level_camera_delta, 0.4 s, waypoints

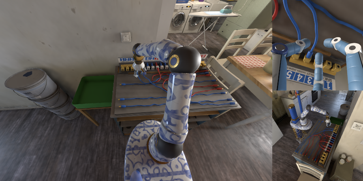R 21 536 590, 2 97 24, -100 1 4, 30, tips 0 -25 146, 21 11 146, -16 13 145. Base. Head -4 53. Camera 651, 0 80 60, 100 0 0

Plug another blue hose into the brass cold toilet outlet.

R470500430499448499505t500500500i501501501m494500502 B500500500 E500499
